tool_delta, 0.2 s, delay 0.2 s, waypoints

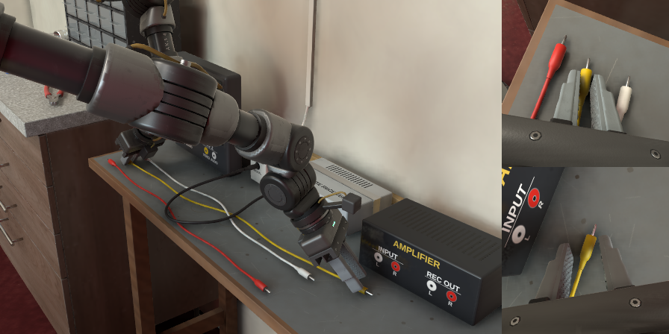R 180 632 893, 57 80 -19, -30 0 -95, 29. L -304 640 1416, -46 74 49, 73 0 69, 13. Camera 656, 0 42 91, 100 0 0

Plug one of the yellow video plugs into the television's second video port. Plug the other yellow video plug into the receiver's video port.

R498499511500500500500 L500500500500500500488
